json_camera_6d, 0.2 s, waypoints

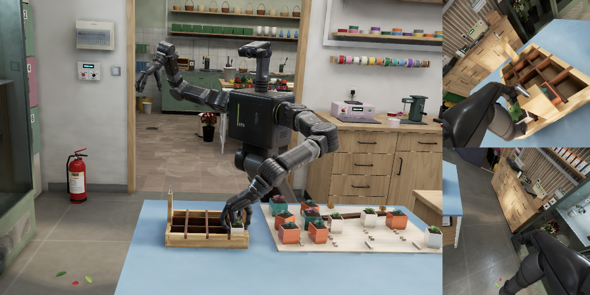R -351 -289 1990, -5 97 25, -71 14 -69, 96, tips 15 -12 123, 21 106 124, 4 106 125, -13 107 122, -28 104 102. L 51 262 1340, -4 97 25, 100 2 7, 43, tips 15 -17 124, 24 -74 126, 6 -75 126, -10 -42 58, -22 -41 52. Base. Camera 657, 5 -97 -26
{"right": {"position": [-0.351, -0.289, 1.990], "rotation": [0.705, 0.216, -0.675, -0.707, 0.143, -0.693], "gripper": 0.096, "thumb": [0.015, -0.012, 0.123], "index": [0.021, 0.106, 0.124], "middle": [0.004, 0.106, 0.125], "ring": [-0.013, 0.107, 0.122], "little": [-0.028, 0.104, 0.102]}, "left": {"position": [0.051, 0.262, 1.340], "rotation": [-0.061, -0.250, 0.966, 0.998, 0.019, 0.068], "gripper": 0.043, "thumb": [0.015, -0.017, 0.124], "index": [0.024, -0.074, 0.126], "middle": [0.006, -0.075, 0.126], "ring": [-0.010, -0.042, 0.058], "little": [-0.022, -0.041, 0.052]}, "base": [0.000, 0.000, 0.000]}

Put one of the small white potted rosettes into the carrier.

{"right": {"position": [-0.352, -0.289, 1.989], "rotation": [0.705, 0.216, -0.675, -0.707, 0.144, -0.692], "gripper": 0.096, "thumb": [0.015, -0.012, 0.123], "index": [0.021, 0.106, 0.124], "middle": [0.004, 0.106, 0.125], "ring": [-0.013, 0.107, 0.122], "little": [-0.028, 0.104, 0.102]}, "left": {"position": [0.053, 0.250, 1.337], "rotation": [-0.061, -0.250, 0.966, 0.998, 0.019, 0.067], "gripper": 0.047, "thumb": [0.015, -0.014, 0.124], "index": [0.024, -0.077, 0.126], "middle": [0.006, -0.078, 0.126], "ring": [-0.011, -0.042, 0.058], "little": [-0.021, -0.041, 0.053]}, "base": [0.000, 0.000, 0.000]}
